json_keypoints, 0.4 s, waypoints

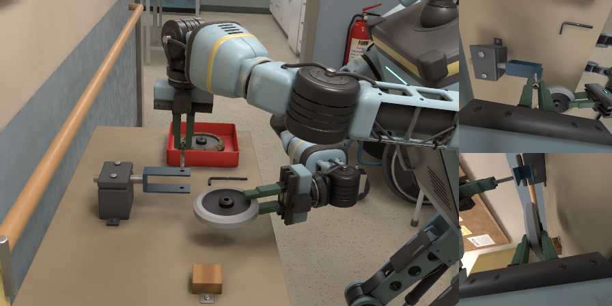R 472 139 75, 95 30 -3, -3 -3 -100, 24. L 603 52 159, 1 1 -100, -100 8 -1, 12. Base. Camera 588 984 580, -8 -90 -43, -100 6 6
{"right": {"points": [357.6, 103.6, 78.8, 472.7, 140.0, 96.6, 471.5, 138.8, 52.9]}, "left": {"points": [602.2, 51.1, 279.1, 587.4, 53.1, 159.0, 619.1, 50.7, 159.2]}, "base": [0.0, 0.0, 0.000]}

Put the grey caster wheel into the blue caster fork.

{"right": {"points": [363.3, 67.1, 69.6, 482.1, 83.3, 80.9, 482.3, 83.2, 60.5]}, "left": {"points": [602.1, 50.9, 279.6, 593.2, 52.6, 159.5, 613.1, 51.0, 159.7]}}
